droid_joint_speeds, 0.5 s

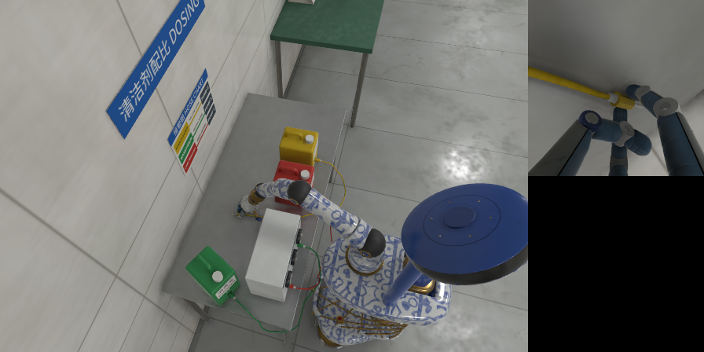R joints 14 62 -8 82 -113 -25 87, 684 -137 817, 47 15 -87, 83 26 50, 27, tips 0 28 102, 23 9 152, -6 10 145. Torso joints 583. Base. Camera 198 619 2559, 21 -49 -85, -96 -29 -8

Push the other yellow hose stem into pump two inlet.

[0.00, 0.00, 0.00, 0.00, 0.00, 0.00, 0.00, 0.68, 0.000, 0.000, 0.000, 0.002, 0.008, -0.006, -0.036, 0.009, 0.003, 0.000, 0.000, 0.000, 0.000]
